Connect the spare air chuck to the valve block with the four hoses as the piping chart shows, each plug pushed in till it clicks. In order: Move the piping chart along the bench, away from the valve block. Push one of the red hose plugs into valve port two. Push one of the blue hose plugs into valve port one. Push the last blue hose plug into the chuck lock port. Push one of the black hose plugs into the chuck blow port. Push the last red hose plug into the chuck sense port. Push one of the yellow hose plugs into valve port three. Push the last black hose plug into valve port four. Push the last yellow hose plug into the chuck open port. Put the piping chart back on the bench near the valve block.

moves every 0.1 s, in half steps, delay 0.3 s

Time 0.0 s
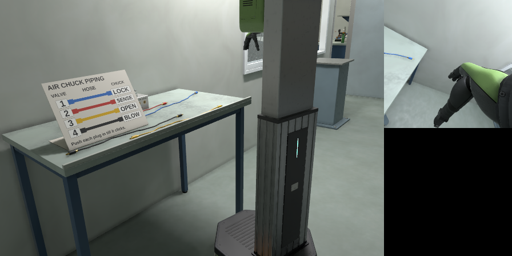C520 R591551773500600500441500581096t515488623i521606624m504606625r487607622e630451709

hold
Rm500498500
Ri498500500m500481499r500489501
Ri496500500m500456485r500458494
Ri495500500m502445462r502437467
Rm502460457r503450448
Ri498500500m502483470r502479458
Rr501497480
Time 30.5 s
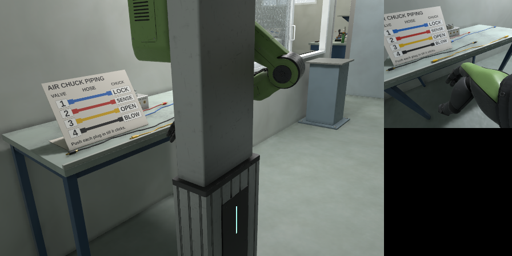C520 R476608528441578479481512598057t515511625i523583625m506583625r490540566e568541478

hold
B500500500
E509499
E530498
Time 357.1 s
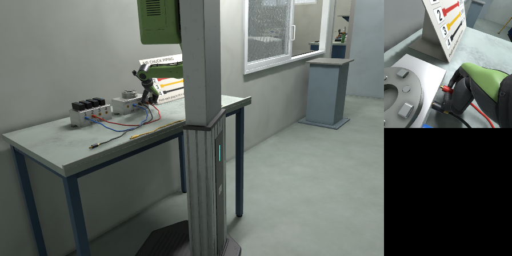C520 R427617689461592500563526573004t518533607i518560608m506543574r490540566e501559649

Rt502522487i504480486m500500497
Rt502520488m500500497r500500497
Rt503521488i503480487m500500497r500500497
Rm500500497
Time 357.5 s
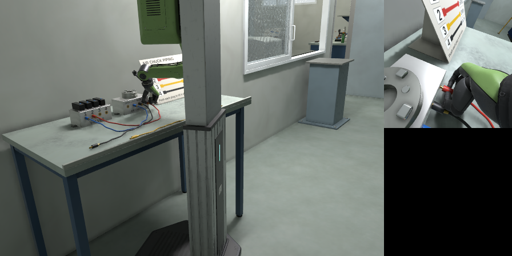C520 R427617689461592500563526573002t518534605i520558607m506544572r490540564e501559649

Rt503521487m500500497r500500497
R500500500500502500500m500500497
Rm500500497r500501497
R500498500500502500500
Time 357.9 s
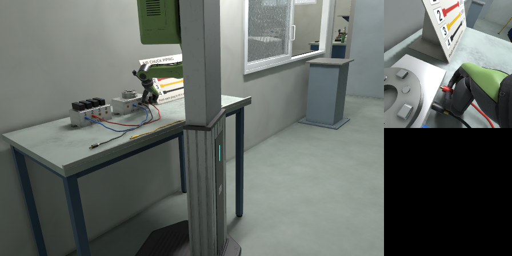C520 R427617689461592500563526573001t518535606i519558607m506544568r490540560e501559650

Ri505479486m500501497
Rr500501499
R498500502
R494498504
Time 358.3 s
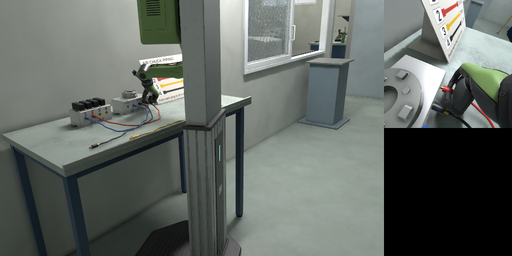C520 R427617689461592501564526573001t517535606i518558608m507544565r490541557e501559650

R490498506t504521486r500501499
R488498506
R484498507
R482498509500500502500
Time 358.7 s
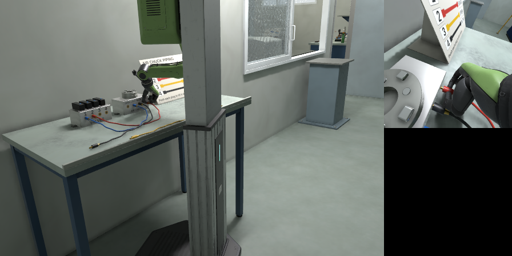C520 R427617689462592501564526573001t516535606i518558608m507545563r490542556e500559650

R478498509
R476498511
R473498513
R471498515
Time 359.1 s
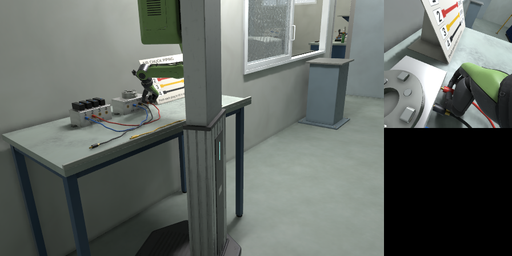C520 R427617690462592501564526572001t515535606i518558608m507545563r490543556e499559650

R469498517
R467498517
R496504504500500500500
hold
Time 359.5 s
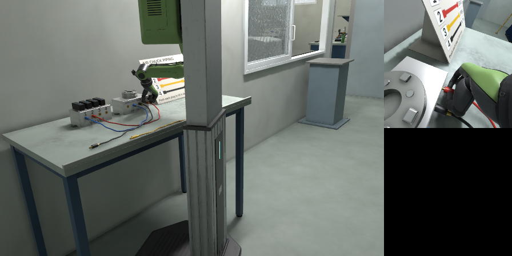C520 R426617690462592501565526572001t514536605i518558608m507545563r490543556e498559650

hold
hold
hold
R492504506
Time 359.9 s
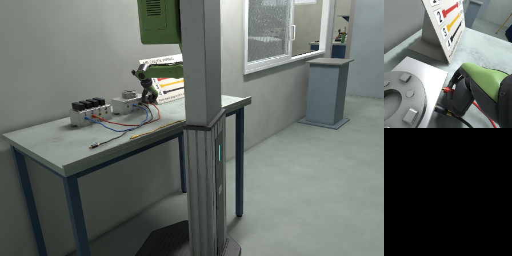C520 R426617690462593502565525572001t514536605i518558608m507545563r490543556e499559650

R498502502
hold
hold
hold
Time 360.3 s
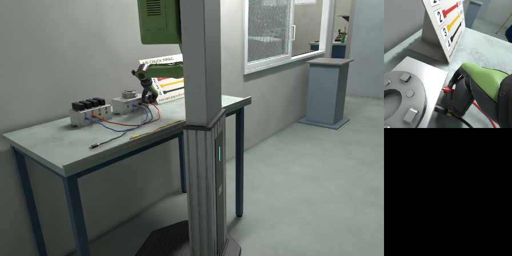C520 R426617690462593502565525572001t514535605i518558608m507545563r490543556e499559650

R500500502
Rt505521487
hold
hold
hold
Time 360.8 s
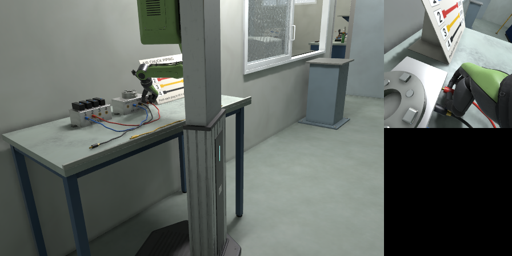C520 R426617690462592502565525572001t515535605i518558608m507545563r490543556e499559650

Rt503512493i503488492
Rt500501499i500498499
Rt500499500i500501500
Rt501497501i500502500
Rt501496500i500503499
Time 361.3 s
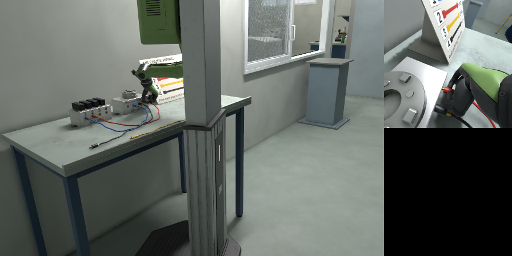C520 R426617690462593502565525572001t514535606i518558608m507545563r490543556e499559650

Rt501494501i499506500m500499502r500499502
R500502500t502494501i499505500m500499506r500499505
Rt503496500m500498507r500497506
Rt503500499m500500506r500498506
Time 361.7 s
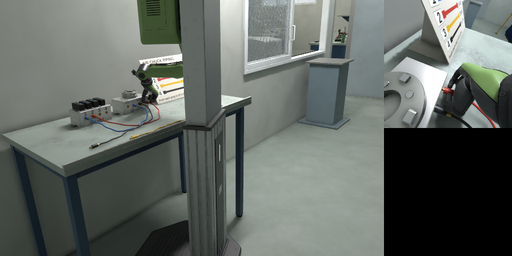C520 R427617690462593502565525572006t514532606i518560608m507545563r490543556e499559650

R500502496500498502500m500500505r500499505
R500504494t501502500m500501504r500500504
R504502494500498500500
R506502494
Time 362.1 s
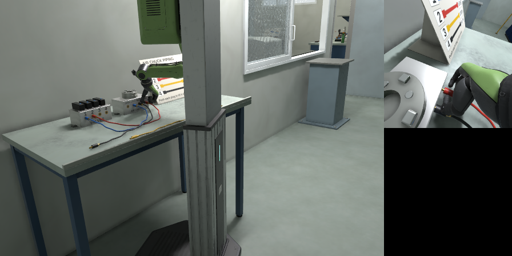C520 R427617690462592501565525572012t517527606i517565608m507543571r490540563e499559650

Rt499501500
R502500498500500500500
Rt499503500i501496500
Rt499504500i501495500
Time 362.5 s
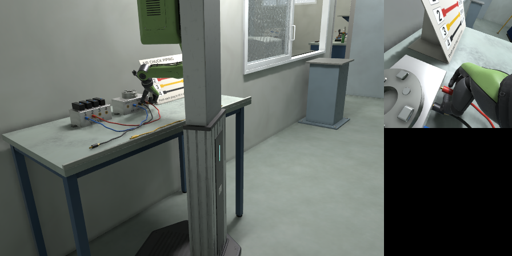C520 R427617689462592501564526573011t518528606i517565608m507544574r490540566e500559650

Rt499504500i500494500
Ri500494500
Rt500503500i501494500
Rt500501499i501497498
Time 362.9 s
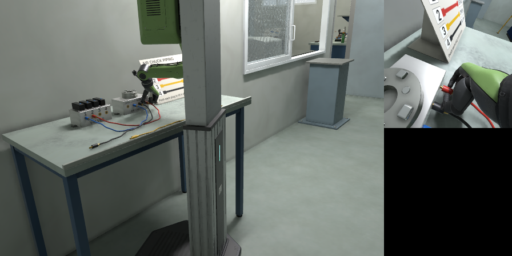C520 R427617689461592501564526573007t518531607i518562608m507544574r490540566e501559649

Rt501510494i502489492m500500498r500501498
Rt502519489i504482487m500500497r500500497
Rt502521487i504481486m500500497r500500497
Rt503521488i505479487m500500497r500500497
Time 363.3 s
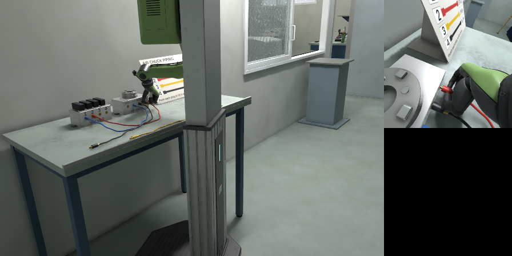C520 R427617689461592501564526573004t518532607i518558608m507544574r490540566e501559649

Rt503522488m500500497r500500497
Rm500500497r500500497
Rt503522487i505479486m500500497r500501497
hold
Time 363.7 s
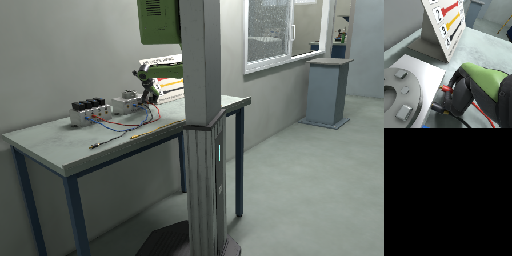C520 R427617689462592501564526573001t518534605i519557607m507544570r490540562e501559649

Rt503522486i505479485m500500497r500501497
R498498500500500502500
hold
Rm500501498r500501499
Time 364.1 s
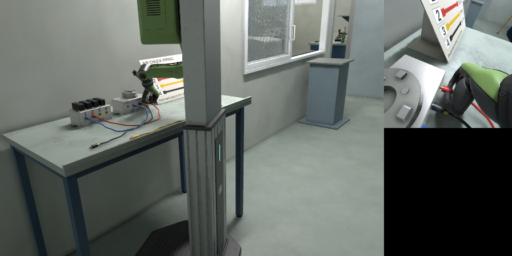C520 R427617689462592501564526573001t518534606i518557608m507544566r490541558e501559650

R496498502
R492498504
R490498506
R486498507
R484498507
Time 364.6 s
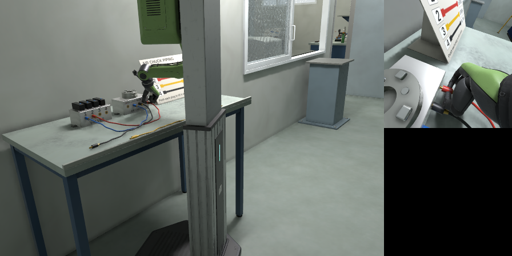C520 R427617689461592501563526573001t518534606i518557608m507545563r490542556e501559650

R480498509
R478498511
R473496513
R471496513
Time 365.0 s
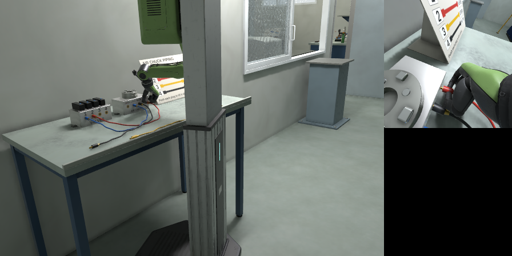C520 R427617690461592501564526572001t516535605i518557608m507545563r490543556e500559650

R471498515
R469498517
R467498519
R496504504500500500500
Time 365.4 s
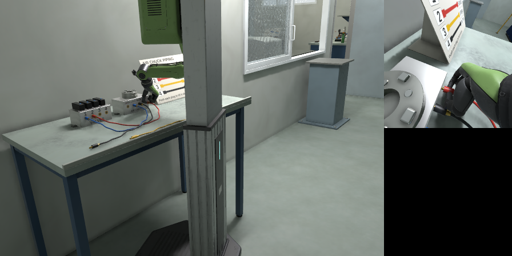C520 R427617690462592501564526572001t514535605i518558608m507545563r490543556e499559650

Rt508519488i505478484r500501500
hold
hold
hold
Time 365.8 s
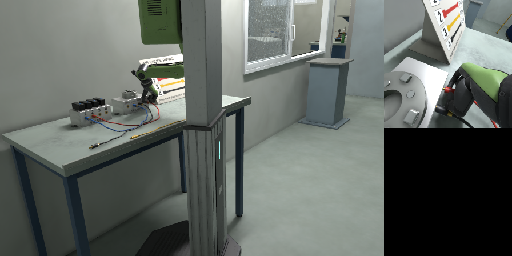C520 R426617690462592502565526572000t512536604i518558608m507545563r490543556e499559650

hold
R488502502498498500500
R486502499498496500500
R484500501
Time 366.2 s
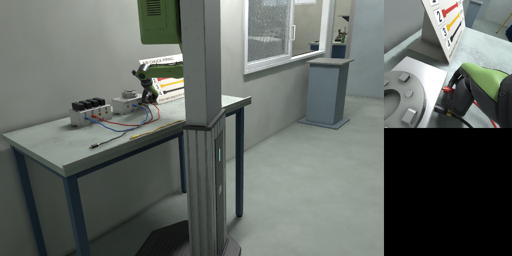C520 R426617690461592502565526572001t513536605i519557608m507545563r490543556e499559650

R484500501
R482500501
hold
hold
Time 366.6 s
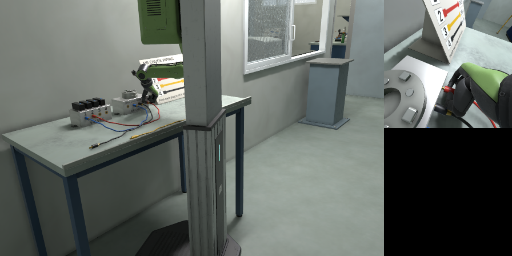C520 R426617690462592501564526572000t513536604i519558608m507545563r490543556e499559650

hold
R482500505
R478500507500498502500
R476500509
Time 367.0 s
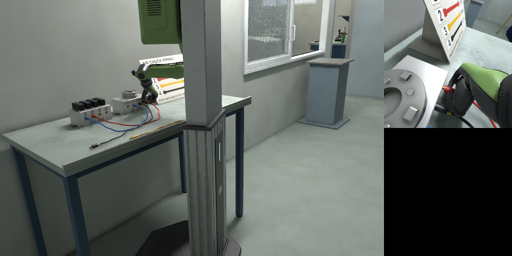C520 R426617690462592500564526572000t513536604i518558608m507545563r490543556e498559650

R474500509
hold
hold
R472498509
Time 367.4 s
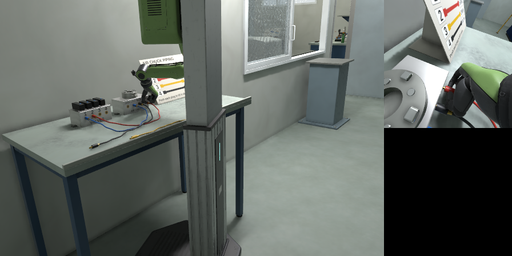C520 R426617690462592501564526572000t513536604i518558608m507545563r490543556e498559650

R470498509
R468498509
R468498507
R468498507500496502500
hold
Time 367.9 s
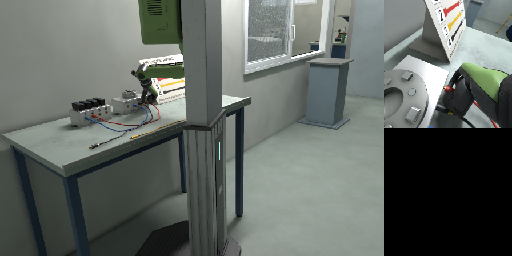C520 R425617690462592501564526572000t512537603i518559608m507545563r490543556e497560650

R470498509
Rt507517491
hold
R476498509
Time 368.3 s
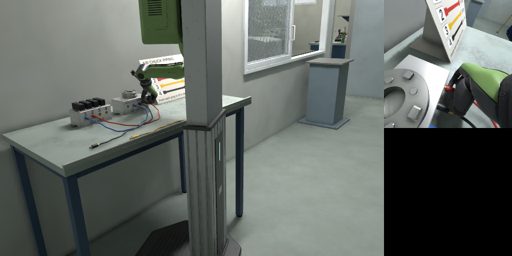C520 R425617690461592500564527572000t513538602i518560608m507545563r490543556e497560649

R480496509
hold
R482494511502498500500
hold
hold
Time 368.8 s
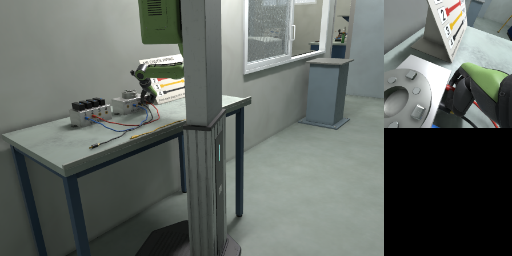C520 R424617690461592500564527572000t514538602i518560609m507545563r490543556e496560649

hold
R486500507500498500500t504509497i503486493
R492500504t500501500i500499500
R502484500502498498500t500499500i499501500
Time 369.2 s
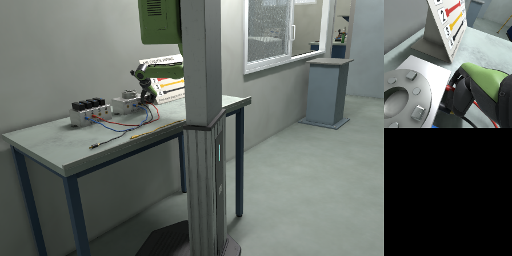C520 R424617690461592500564526572000t514538602i518560609m507545563r490543556e496560650

R514466493504494496500t499497501i498502499
R537452467506482498500t500496501i500501498
R559448438504472500500t500499500i500498499
R567454421502466502500t500492502i499507499m500499504r500498503
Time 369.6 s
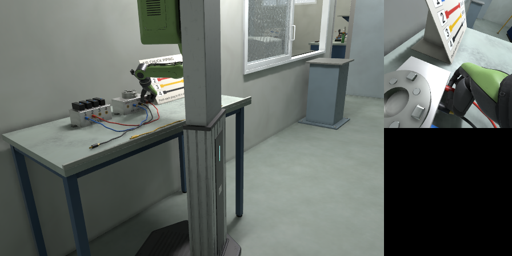C520 R424616690462592501564526573002t513537603i518563611m507545563r490543556e497559650

R561462418498462502500t500484504i498515499m500499506r500499505
R547462420496460502500t500482510i498522509m500500506r500499505
R529456427496460502500t501481517i498522517m499500506r500499506
R490448452502462504500t502483516m499500505
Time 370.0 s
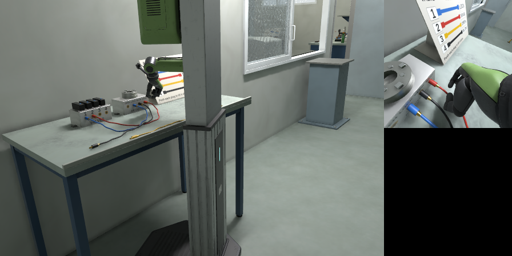C520 R436605678462592496548524585010t513530604i517567609m507544565r490542558e513553651

R453442478508464508500t502488509r500499504
R428444499512466510500m500500502
R424448509514466511500t501497501
R423448513518468513500t501498501
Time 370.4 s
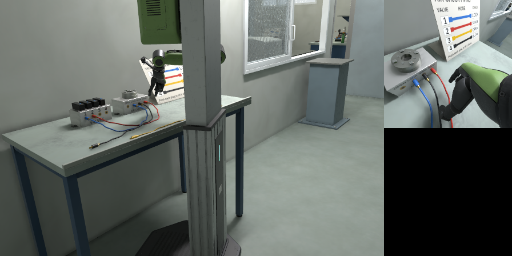C520 R439595666462591486522524595047t514506623i515592625m506544573r490541564e526545651

R425446515518468513500t499499500
R425446513520468513500t499500500
R425448513520470513500
R436454512518474511500
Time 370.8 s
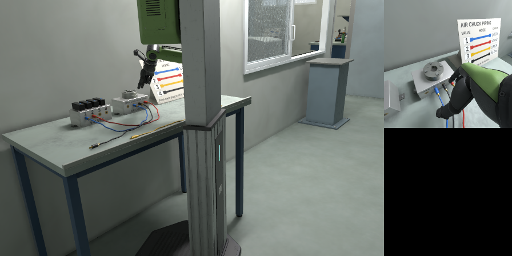C520 R423584667458590486498514599051t516502625i515592626m506544574r490541566e519548654

R450464510516482509500
R472478507508490504500
R490490504504496502500
R500498500
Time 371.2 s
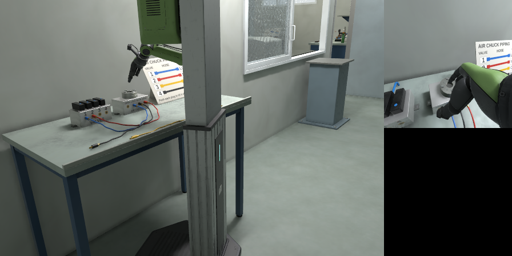C520 R409574670454588489477500597051t515502625i515592626m506544574r490541566e510552656

hold
hold
hold
B500500497
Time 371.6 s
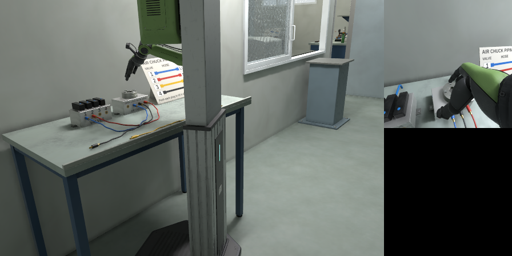C520 R407572671453588490474497597051t515502625i515592626m506544574r490541566e507552657

B500500489
B500500476
R502500500 B500500462
B500500451
R502500502 B500500441
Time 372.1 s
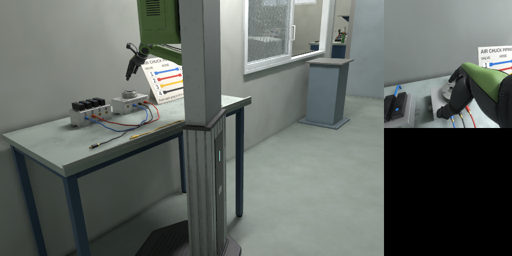C520 R408572672453588491476497597051t515502625i515592626m506544574r490541566e508552657

B500500433
R502500500 B500500426
B500500422
B500500419
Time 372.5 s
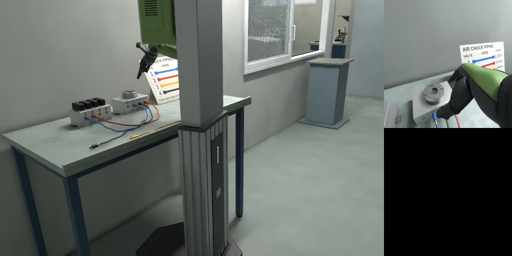C520 R424572682452588498490497600051t515502625i515592626m506544574r490541566e519552653

B500500418
B500500420
B500500423
B500500430
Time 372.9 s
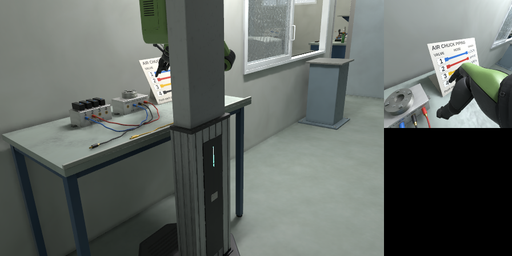C520 R451572692453588509513497599051t515502625i515592626m506544574r490541566e537552643

B500500438
B500500447
B500500458
R498500501 B500500470
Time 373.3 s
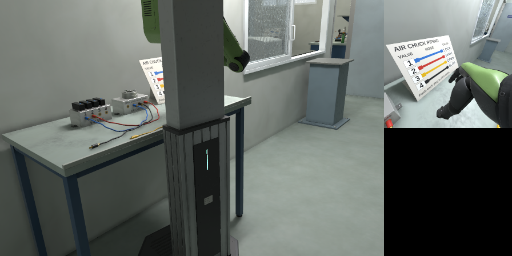C520 R478572696456588519534497594051t515502625i515592626m506544574r490541566e552552630

B500500483
R496500501 B499500496
B497500507
B494500516
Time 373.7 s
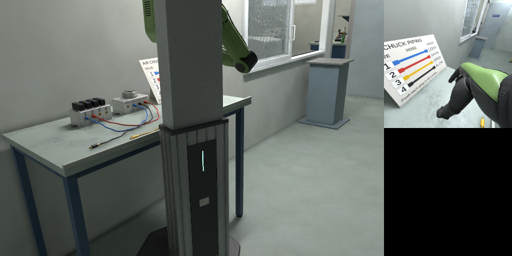C520 R492572696458588523544497590051t515502625i515592626m506544574r490541566e559552620

B490500525
B486499533
R499498498 B483499541
B480499548
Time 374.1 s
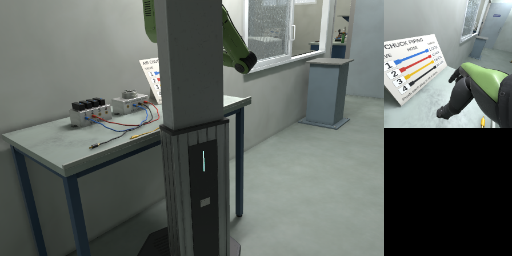C520 R490572695458588523543497590051t515502625i515592626m506544574r490541566e559552620

B477499555
B475498562
B472498568
R499500498 B470498572
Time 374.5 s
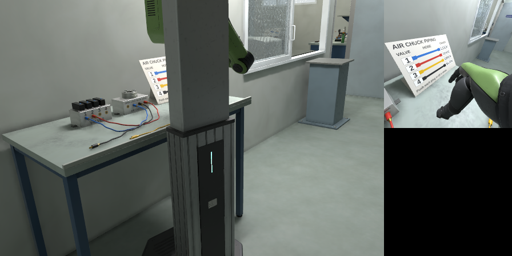C520 R478572689455588517530497595051t515502625i515592626m506544574r490541566e556553622

B468498576
B467497581
B465497584
R498500500 B464497586
